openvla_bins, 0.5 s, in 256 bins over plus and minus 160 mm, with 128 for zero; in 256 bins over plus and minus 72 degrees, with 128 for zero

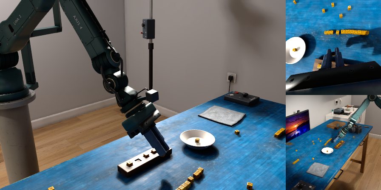R 53 144 674, 57 82 -3, -46 30 -84, 11. Camera 1216, -1 -94 -33

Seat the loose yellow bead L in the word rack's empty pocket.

98 127 129 128 63 105 0
